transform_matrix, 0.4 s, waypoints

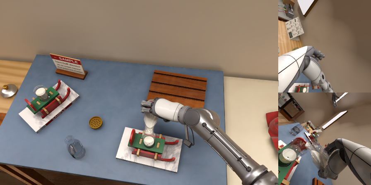R 488 -341 151, 46 30 -83, 35 81 48, 51, tips 13 16 134, 26 83 135, 7 84 135, -11 47 60. L 551 348 654, 58 -80 -17, -72 -60 35, 104, tips 9 10 133, 25 -112 135, 6 -113 135, -11 -113 131. Camera 28 -282 996, 55 -2 -83, -11 -99 -5
right matrix: -0.815 0.347 0.465 0.488 0.512 0.806 0.297 -0.341 -0.272 0.480 -0.834 0.151; gripper: 0.051; thumb: 0.013 0.016 0.134; index: 0.026 0.083 0.135; middle: 0.007 0.084 0.135; ring: -0.011 0.047 0.060
left matrix: 0.381 -0.720 0.580 0.551 0.085 -0.598 -0.797 0.348 0.921 0.353 -0.167 0.654; gripper: 0.104; thumb: 0.009 0.010 0.133; index: 0.025 -0.112 0.135; middle: 0.006 -0.113 0.135; ring: -0.011 -0.113 0.131

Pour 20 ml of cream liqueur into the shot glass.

right matrix: -0.780 0.294 0.552 0.487 0.505 0.817 0.279 -0.340 -0.369 0.497 -0.786 0.159; gripper: 0.036; thumb: 0.015 0.042 0.129; index: 0.025 0.071 0.133; middle: 0.006 0.071 0.132; ring: -0.011 0.046 0.061
left matrix: 0.380 -0.720 0.580 0.551 0.085 -0.598 -0.797 0.348 0.921 0.352 -0.166 0.654
